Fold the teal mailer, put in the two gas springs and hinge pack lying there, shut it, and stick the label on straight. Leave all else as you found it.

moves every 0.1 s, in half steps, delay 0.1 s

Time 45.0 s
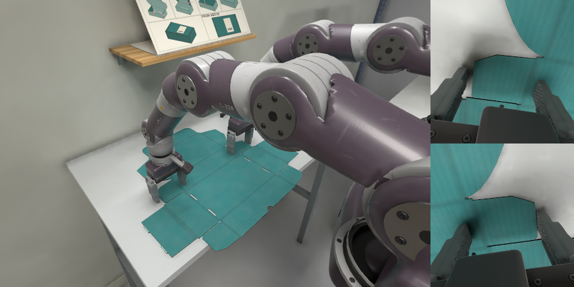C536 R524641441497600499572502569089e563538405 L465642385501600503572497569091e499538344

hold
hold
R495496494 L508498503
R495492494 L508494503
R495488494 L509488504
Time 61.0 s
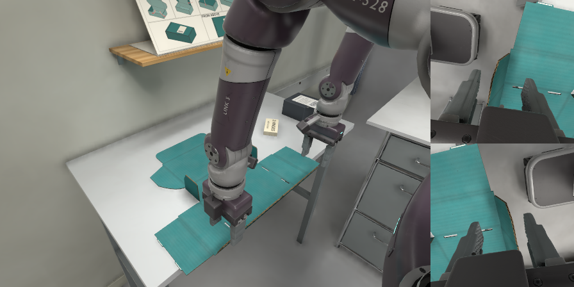C536 R576621394500600500565500424056e590496378 L506621333500600500434500576056e522497315

R496546495 L504548505
R495536496 L502536504
R500518497 L503516500
L504502498
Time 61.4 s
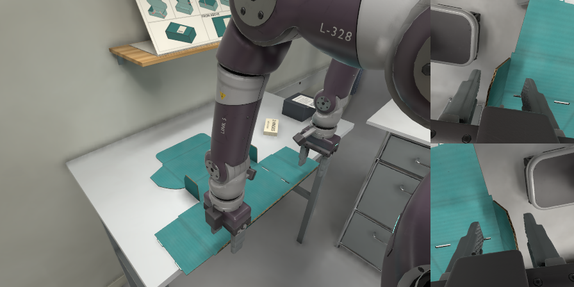C536 R575629394500600500565500424056e587504381 L506630334501600500434501576056e519505319

hold
R501496498500500500497 L501498498500500500497
R501498498500500500497 L501498498500500500497
R500498500500500500497 L501498498500500500497
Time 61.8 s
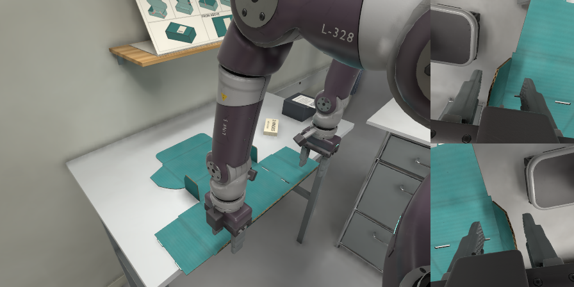C536 R575629394500600500565500424053e587504381 L507630334500600500434500576053e519505319

R501498498 L501498498
R501498498500500500497 L501498498500500500497
hold
R501498498500500500497 L501500498500500500497
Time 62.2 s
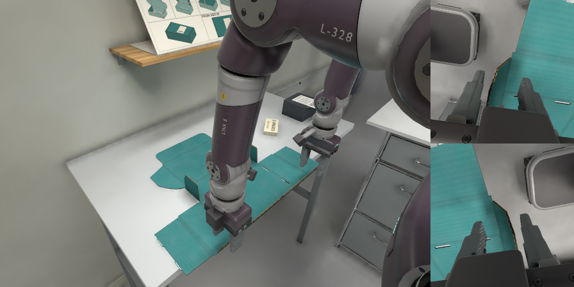C536 R575629394500600500565500424047e587504381 L507630334501600500434500576047e519505319

hold
R501500498500500500497 L501498498500500500497
hold
R501498498502500501497 L501498498502500501497
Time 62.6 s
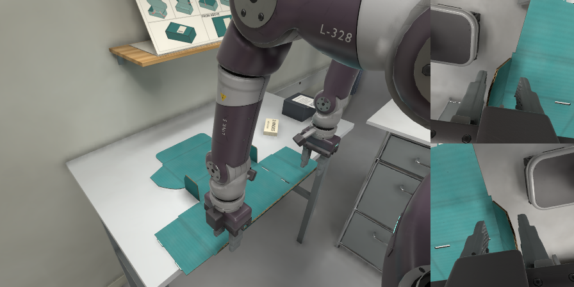C536 R575629394500600499565499424041e587504381 L506630334501600500434501576041e519505319

hold
R501498498500500500497 L501498498500500500497
hold
R501498498500500500497 L501498498500500500497
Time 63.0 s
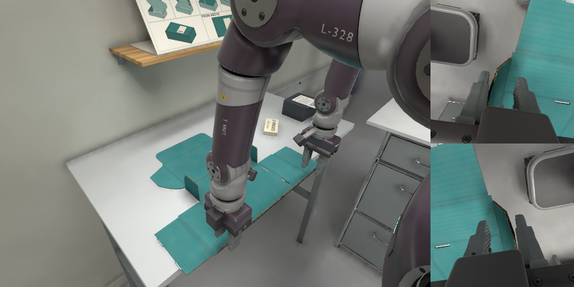C536 R575629394500600500565500424035e587504381 L506630334500600500435500576035e519505319

hold
R501498498500500500497 L501500498500500500497
hold
R501500498500500500497 L501498498500500500497
